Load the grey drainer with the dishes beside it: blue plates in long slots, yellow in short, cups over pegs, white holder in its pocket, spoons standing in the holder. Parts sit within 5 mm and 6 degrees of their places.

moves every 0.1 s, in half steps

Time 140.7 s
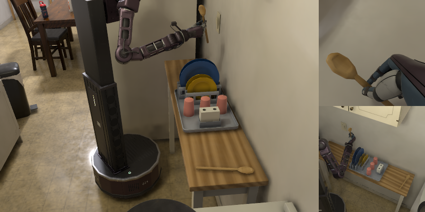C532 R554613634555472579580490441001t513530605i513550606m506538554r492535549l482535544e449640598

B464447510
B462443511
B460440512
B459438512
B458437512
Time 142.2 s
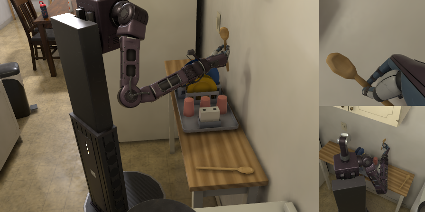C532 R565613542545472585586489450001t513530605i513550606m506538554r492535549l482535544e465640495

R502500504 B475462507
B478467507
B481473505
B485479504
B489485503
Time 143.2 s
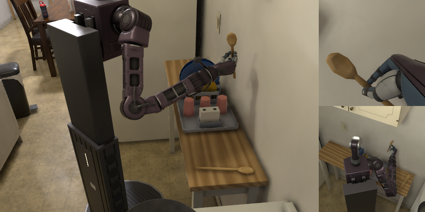C532 R569613526543472586587489452001t513530605i513550606m506538554r492535549l482535544e470640474

hold
R499500502508496503500t500509497
R496500505515492507500
R497500508524486511500
R497500508532484515500
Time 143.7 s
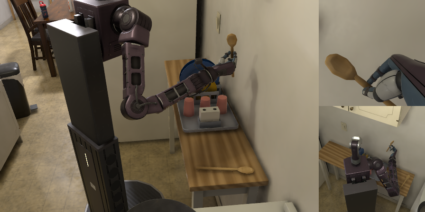C532 R568613526540464584591500457001t513530605i513550606m506538554r492535549l482535544e472637469

R495500509539480518500
R493500509544478519500
R493502509544476519500
R493502509544476519500
R493502509544478519500
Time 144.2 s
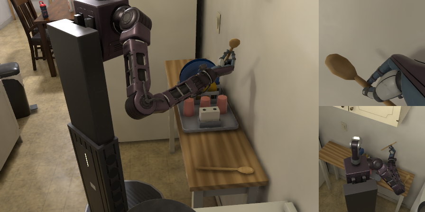C532 R567613527532440573594527481001t513530605i513550606m506538554r492535549l482535544e479629461

R494500511544478519500
R494500511542478520500
R491500511544476522500
R490502513544478522500
R490504513543478523500
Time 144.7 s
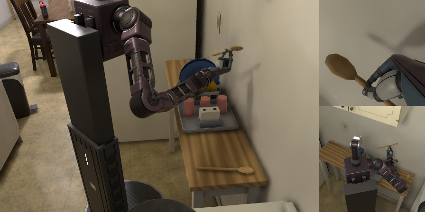C532 R565613529533422552588546512001t513530605i513550606m506538554r492535549l482535544e483626458

R492508514540478526500
R489512514538478529500
R488516516535480533500
R488518516533480536500
R488520516532480537500
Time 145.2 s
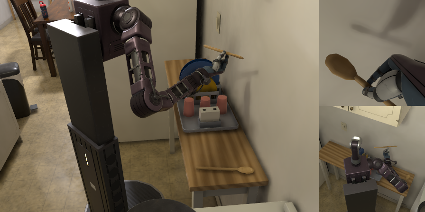C532 R563616531548419534568559544001t513530605i513550606m506538554r492535549l482535544e484625458

R488522516530480536500
R486528517523484533500
R487536520509488525500
R489534517485498506500
R493528512466506489500
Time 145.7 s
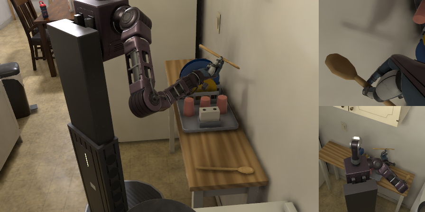C532 R560624534560427533553567552001t513530605i513550606m506538554r492535549l482535544e483625457

R495524509456510478500
R495522509454512474500e497510508
R497520508454514474500e495510509
R497520508454514474500e491512511
R497520508456512476500
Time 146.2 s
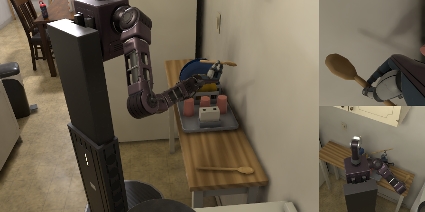C532 R559630536549433555571567519001t513530605i513550606m506538554r492535549l482535544e481627459

R495520509454512474500
R497520508453514476500
R497522508453516479500
R498522509454516482500
R498522509452518483500
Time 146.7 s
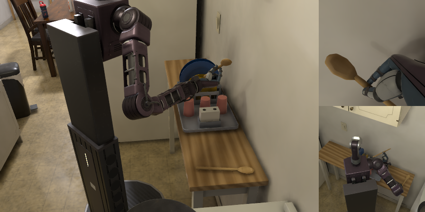C532 R558636538546450573583553485001t513530605i513550606m506538554r492535549l482535544e476632463

R498524509451518485500e489514514
R498524509451520488500e497508510
R499524507451520488500t502509497e503508510
R498524509450520486500
R498526509450518486500
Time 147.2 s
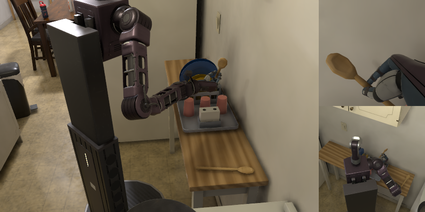C532 R558643540555476580583530453001t513530605i513550606m506538554r492535549l482535544e474635467

R497524510451518488500
R500522510455518490500
R498520509459518491500
R498516509469514491500
R499510507478508493500
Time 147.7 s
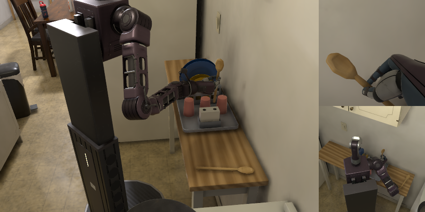C532 R558649541565498576576504436001t513530605i513550606m506538554r492535549l482535544e474639471

R499506504488504496500
hold
hold
hold
R498508499498500499500
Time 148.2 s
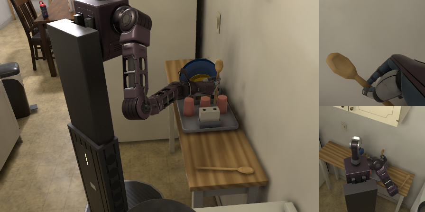C532 R558649541565500576576500435001t513530605i513550606m506538554r492535549l482535544e474639472

R495518494498500496500
R493524492496500495500
R494524495498500496500
R497524498
R499526502
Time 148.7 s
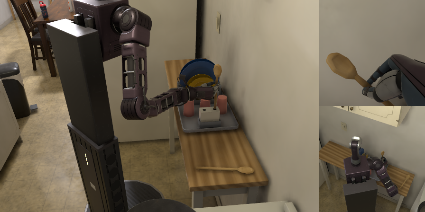C532 R557655539565499576576497435001t513530605i513550606m506538554r492535549l482535544e473639472

R500532503
R500540503
R498546503498500499500
R496550505497500498500
R495550506495500494500
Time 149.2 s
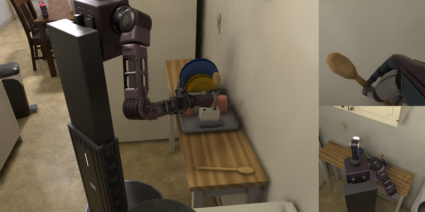C532 R557666540565499576575496435001t513530605i513550606m506538554r492535549l482535544e474642475

R495546506492500491500
R495536506493500492500
R495528506494500495500
R496520505494500495500
R496516505494500495500
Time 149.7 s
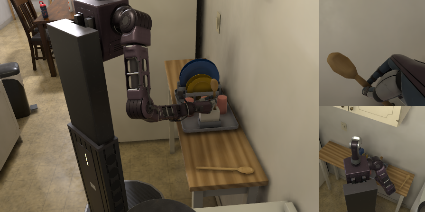C532 R556674541565499576575487435001t513530605i513550606m506538554r492535549l482535544e476644480

R498510503
R499506504t500508498i502490497
hold
hold
hold
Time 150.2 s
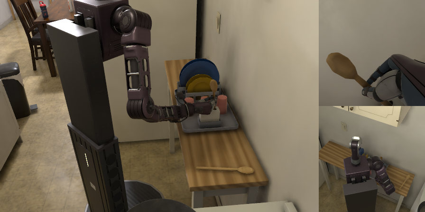C532 R556675541565499576575486435001t513530605i514549606m506538554r492535549l482535544e476645481

hold
Rt500507498i501493498
R499500502t500502499i500498499
Rt500499500i500501500
Rt500497500i500503500
Rt500495500i500505500
Rt500492499i499508499m500500502r500500502l500500502
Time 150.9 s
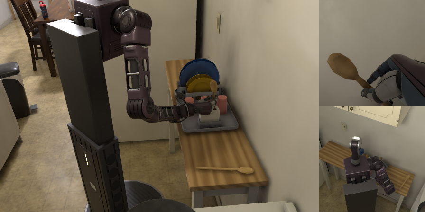C532 R556675541565499576575486435006t513526605i514552606m506538554r492535549l482535544e476645481

Rt500495499i499505499m500498504l500500503
Rm500498504r500499505l501498504
Rm500500503l500499503
R502500501i500499500m500500502r500499504
R504500501m500500502l500500501
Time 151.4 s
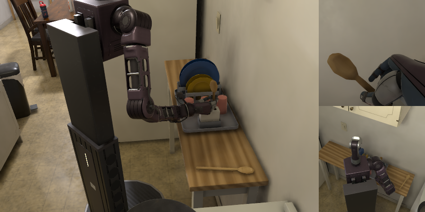C532 R556675541565499576575486435012t513522604i513557605m506536559r492534554l482533548e476645481

R508500496m500500502l501499502
R509500495m500500502
R511500493m500500502
R509500495
R508500493m500501501
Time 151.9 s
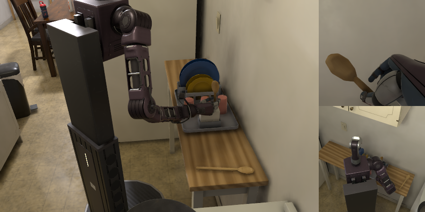C532 R558675539565499576575486435012t513522604i513557605m506536561r492534555l482532550e478644480

R506500495
hold
hold
hold
hold
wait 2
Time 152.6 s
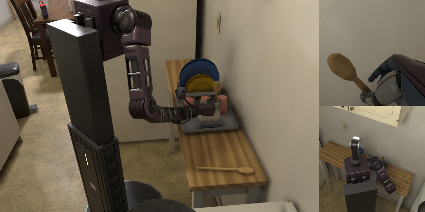C532 R559675538565499576575486435012t513522604i513557605m506537562r492534555l482532550e479644480

hold
hold
hold
hold
hold
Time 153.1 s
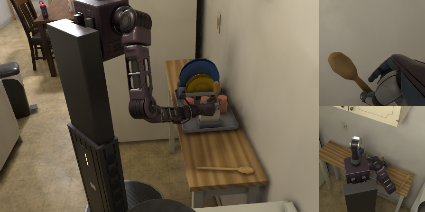C532 R559675538565499576575486435012t513522604i513557605m506537562r492534555l482532550e479644480

hold
R498498503
R493498502
R486500499
R474502485
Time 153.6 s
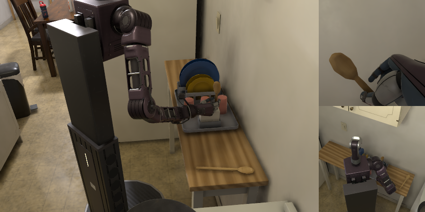C532 R557675538565499576575486435012t513522604i513557605m506537562r492534555l482532550e478644479

R465502467t500497500i500503500
R465504463502494507500
R472506471508486516500
R487510487512476527500e523462447
R497514500513468535500
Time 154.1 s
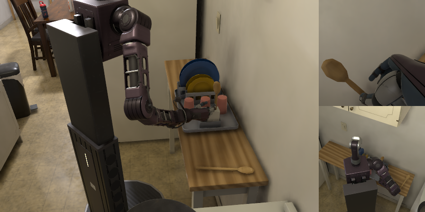C532 R551677531556503583583500444017t513519604i513559605m506537562r492534555l482532550e476637469

R505518506514464541500
R505520506514462544500
R503524502509464547500
R504526495499466550500
R504530485488470551500
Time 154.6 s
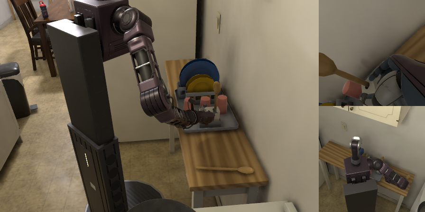C532 R551683531525513596588538471017t513519604i513560605m506537562r492534555l482532550e491625459

R503530477481474551500
R502532474476476550500
R502532474472476549500e574440497
R504534472469476549500e572446505
R505532468469480549500e560460511
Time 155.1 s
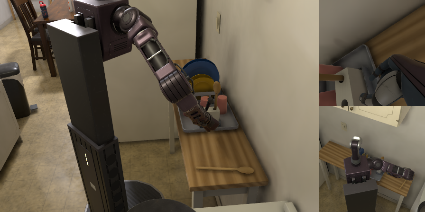C532 R550693524494539592570568476017t513519604i513560605m506537562r492534555l482532550e509610456

R504532460466490550500e565458518
R508528448460500545500
R512524436456512537500
R514522430453522532500
R512518426451526528500
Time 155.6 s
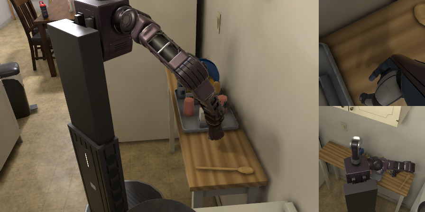C532 R553700508482564575541574447017t513519604i513560605m506537562r492534555l482532550e521601460

R515516425450528525500
R515516425452530523500
R516514424450530522500
R516510421448530515500
R514504420447530507500
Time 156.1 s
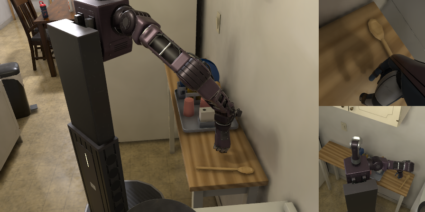C532 R558704487485588546513547413017t513519604i513560605m506537562r492534555l482532550e523603463

R515498418447530497500
R517492419446528491500
R517490427450524489500
R515492435456520491500
R510494452468516493500
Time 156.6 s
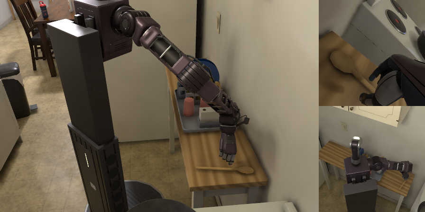C532 R563703467498600508494508400017t513519604i513560605m506537562r492534555l482532550e524607465

R506496469478510496500
R502498484487506497500
hold
hold
R499500502
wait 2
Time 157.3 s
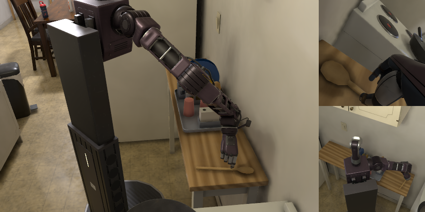C532 R563703463500600500490500400017t513519604i513560605m506537562r492534555l482532550e524610467

hold
R499512502t500502500i500498500
R500524500t500506499i501494499m500500499r500500499l500501499
R500530500t500501500i500499500m499500500r499500500l500501500
R499528502498500499500t500505499i500495499m500500499r500500499l500500499
R498524503t499499500i499500500m500500501r500500501l500500501
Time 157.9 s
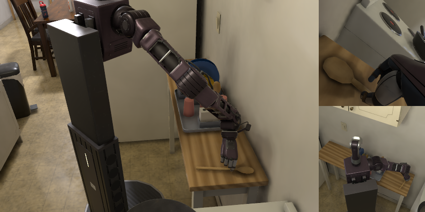C532 R564708463500600500490500400012t513522604i513556605m505537561r492534555l482533549e522615470

R498520503t500504499i500496499m500500499r500500499l500500499
R499512502t500501501i500498501m500500501r500500501l500500501
R500506500t500502501
R499502502t500502501i500498501
Rt499504500i500496500
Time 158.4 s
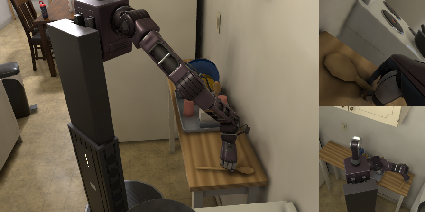C532 R563711463500600500490500400007t513525604i513552605m505537562r492534556l482533550e522618472

Rt500504500i501495500
Rt500504500i501494500
Rt500504500i501494500
Rt500501500i500495499
Rt500505498i501492497m500500499r500500499l500500499
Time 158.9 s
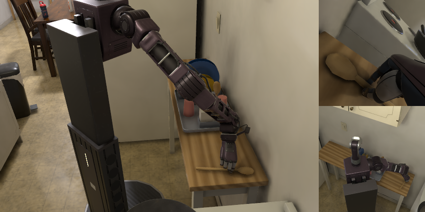C532 R563711463500600499490499400002t513528605i513550607m505537562r492534556l482533550e522618472

R499490504t501507497i502490496m500500497r500500497l500500498
R499468504l501500498
R494450511508498503500t501509498m500500497l501500498
R482448524518492506500i501492498m500500497r500500498l501500498
R471462541530488513500r500500498l500500498
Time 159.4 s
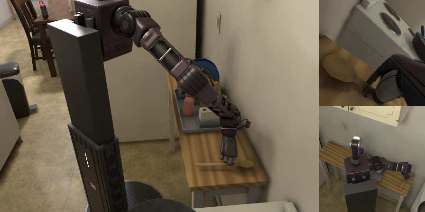C532 R562703465498600505492505400001t513528604i514548606m506537558r492534552l483533547e523609466

R461480553539484518500
R458492561545482520500i501491497m500500497r500500498l500500498e511452486
R457496565550480521500
R458498564550480521500
R458498564548480520500
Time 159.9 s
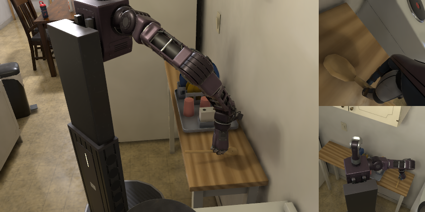C532 R552700480479590539504540409001t513529605i514548606m506537555r492534550l482533545e525598462

R457498565548480520500r500501499l500501499
R458496566549480518500
R459492569550480514500
R463486570549478508500
R467478571548478500500r499501499l500501500
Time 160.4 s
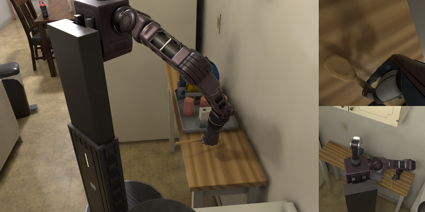C532 R541698497459564565510574434001t513529605i514548606m506537554r492534549l482534544e523598461

R471472573551480494500
R473468573550480488500
R476466573551480487500
R478466574549480485500
R478466574549482485500
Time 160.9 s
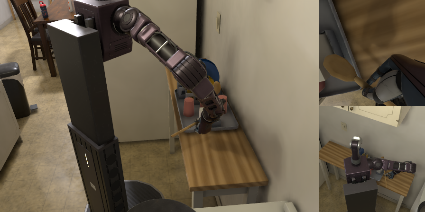C532 R535691514451539578524592470001t513529605i514548606m506537554r491535548l482535544e518600457

R478464574549482482500
R479460572549486480500
R483456568545492474500
R487452559539502467500
R493450548532514462500
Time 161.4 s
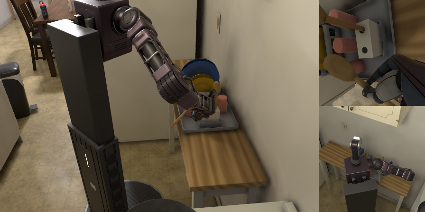C532 R530680531446515583543590511001t513529605i514548606m506537554r491535548l482535544e505610454

R500450536525524458500
R503452528520528458500
R504452524518530458500
R506452525518530458500
R505452526518532458500
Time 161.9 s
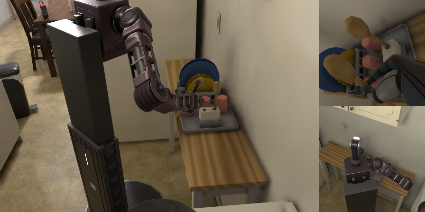C532 R531668539470513594574565514001t513529605i514548606m506537554r491535548l482535544e486615451

R506454525516532459500
R508458519512536461500t502509497i501492497
R513462513508538463500
R515468507504542465500
R517474501501544470500e435534541
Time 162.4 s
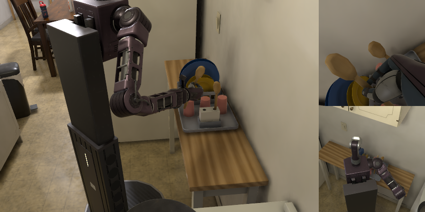C532 R535656543507507599594533491001t513529604i513549606m506537554r491535548l482535544e466625457

R520480498498546473500e448532541
R521484493495548474500
R522484492495548474500
R521484493496546476500e464538556
R521484496494544478500e492532542
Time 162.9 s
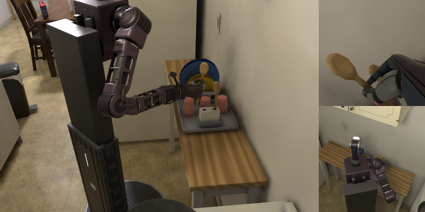C532 R541651540548504588587510452001t513529604i513549606m506537554r491535548l482535544e453634470

R518488496496536482500e509524527
R514492498497526488500e510518520
R508496499499516492500e507512513
R504498501499508494500
R500500503500504497500
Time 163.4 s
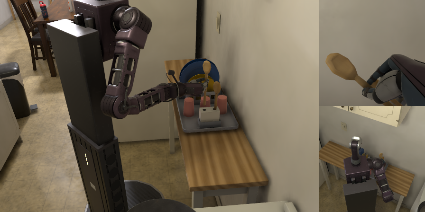C532 R545649539565500576576500435001t513529604i513549606m506537554r491535548l482535544e455638475

hold
hold
hold
R499510502
R497518500497500500500
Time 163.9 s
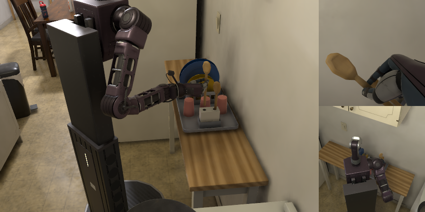C532 R545650539566500575575500434001t513529604i513549606m506537554r491535548l482535544e454638475

R497524500
R500524500
R502524501
R500526503
R499534504
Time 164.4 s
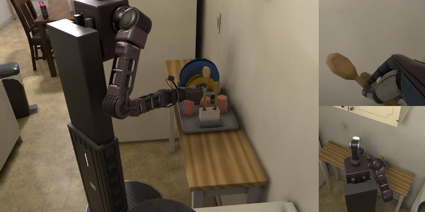C532 R545657538566500575575499434001t513529604i513549606m506537554r491535548l482535544e456639476

R499542504
R499546504497500498500
R498548503495500496500
R496548505494500495500
R495544506493500492500
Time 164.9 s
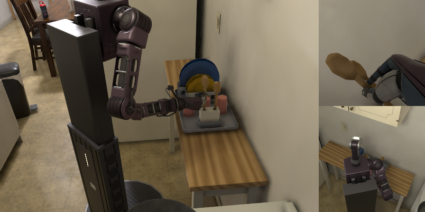C532 R544669539566501575575495434001t513529604i513549606m506537554r491535548l482535544e459641478

R494534508493500492500
R495526506492500494500
R498520506494500495500
R496516505495500496500
R496510505
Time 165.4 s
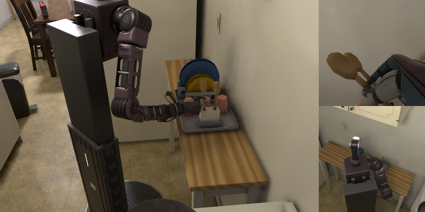C532 R543674540566501575575488435001t513529604i513549606m506537554r491535548l482535544e462643480

R499506504
R500502503t500508497
hold
hold
hold
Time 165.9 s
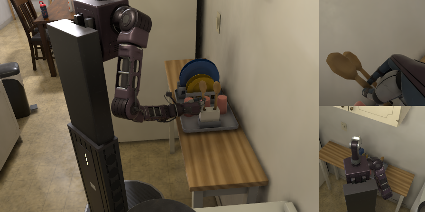C532 R543675540566501575575488435001t513529604i513548606m506537554r491535548l482535544e462644480

Rt500506498i501494498
Rt500502500i500498500
Rt500499500i500501500
Rt500497500i500503500
Rt500495500i499505500
Rt500493500i499508499m500500503r500499503l500500501
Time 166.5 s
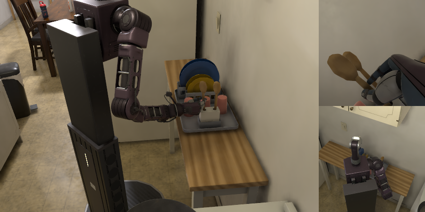C532 R543675540566501575575488435006t513526604i513552606m506537554r491535548l482535544e462644480

Rt500496500i500506499m500500504r500499504l500498504
Rt500499500i500503499m500500503r500499503
Rm500500502l500500502
R503500502m500500502r500500502l501500501
R506500502l501500501
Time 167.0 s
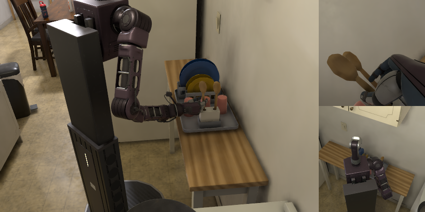C532 R544675540566501575575488435012t513522604i513557605m506537559r491534552l482534548e463644480

R510500500m500500502
R511500496r500500502l500500501
R509500495m500500502l500500501
R508500493
R506500495r500500501
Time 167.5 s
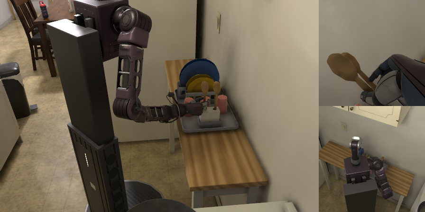C532 R546675538566501575575488435012t513522604i513557605m506536561r491534555l482533549e464644480

R508500496l500500501
hold
R503500500
hold
R499500502498500499500
